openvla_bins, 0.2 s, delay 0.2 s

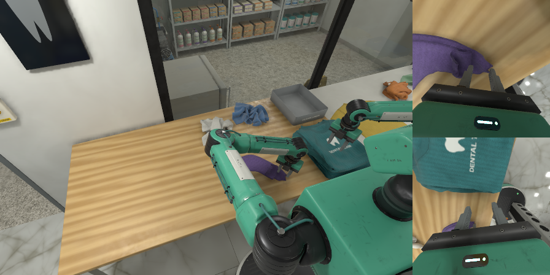R 610 34 1014, 2 68 74, 62 57 -54, 49. L 396 178 1101, -1 65 76, 82 44 -37, 39. Base. Camera 990, -2 -67 -74

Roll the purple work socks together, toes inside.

128 128 128 128 128 128 114 130 135 134 128 128 128 89 128 128 128
